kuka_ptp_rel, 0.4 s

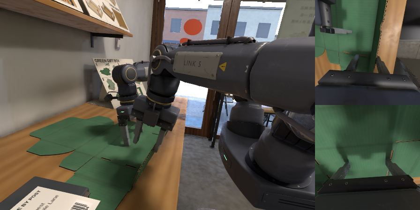R joints -10 79 53 53 -58 91 62, 518 89 836, -21 2 -98, -12 -99 0, 109. L joints 59 52 88 113 -74 79 -45, 439 232 895, 19 -7 -98, -97 10 -20, 51. Torso joints 447. Base. Camera 355 634 1125, 15 -95 -28, -98 -18 9

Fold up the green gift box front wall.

R: GRIP(110.0)
L: PTP_REL {A1 -4.22, A2 5.90, A3 -4.36, A4 -9.88, A5 -0.64, A6 -2.28, A7 -6.11}
L: GRIP(49.9)
